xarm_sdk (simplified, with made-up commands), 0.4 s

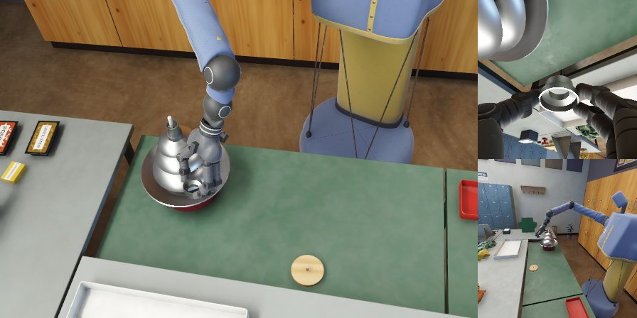R 1006 -139 296, 49 -14 -86, 29 96 0, 47, tips 0 -35 176, 15 36 178, -15 35 178. Base. Camera 1595 496 1560, -46 -36 -81, -50 86 -10
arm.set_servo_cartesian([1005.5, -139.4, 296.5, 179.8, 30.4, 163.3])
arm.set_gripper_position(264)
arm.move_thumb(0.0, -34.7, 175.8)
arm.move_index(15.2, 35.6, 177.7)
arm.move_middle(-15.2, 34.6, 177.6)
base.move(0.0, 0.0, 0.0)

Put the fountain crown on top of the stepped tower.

arm.set_servo_cartesian([951.2, -189.3, 370.5, 180.0, 31.8, 169.3])
arm.set_gripper_position(181)
arm.move_thumb(0.0, -6.6, 166.2)
arm.move_index(15.2, 11.9, 170.9)
arm.move_middle(-15.2, 11.9, 171.6)
